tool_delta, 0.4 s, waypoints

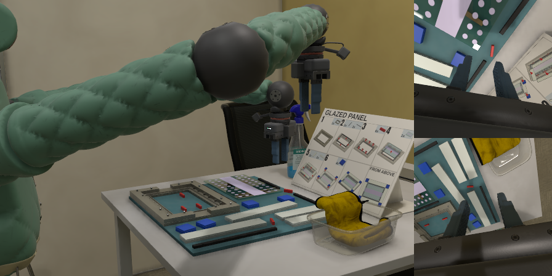R 254 144 1173, 0 100 0, 29 0 -96, 46. L 229 347 1498, 0 100 0, 72 0 70, 36. Camera 476, -1 18 98, 100 3 0

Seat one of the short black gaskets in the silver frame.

R500501500500500500500 L402498565499500535500
